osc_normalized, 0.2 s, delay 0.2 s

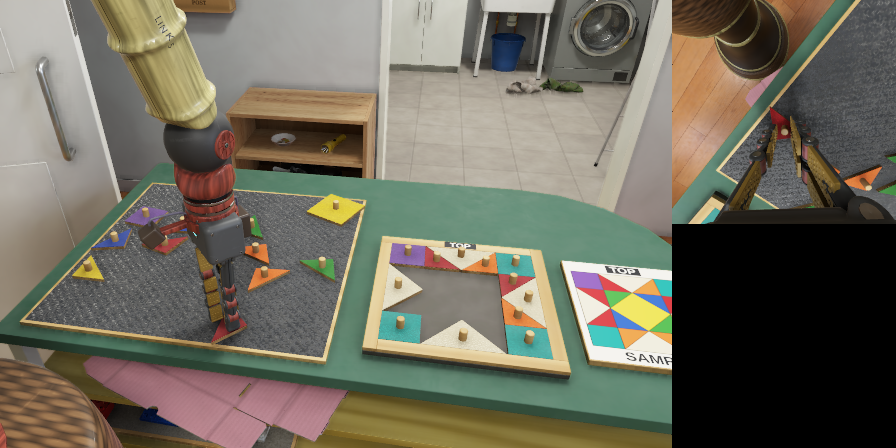R 427 -113 888, 0 0 -100, 71 71 0, 21. Camera -115 -404 1430, 82 19 -55, 22 -98 -1

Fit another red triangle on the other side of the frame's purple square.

[0.002, 0.001, 0.015, 0.000, 0.000, 0.000, 0.87]
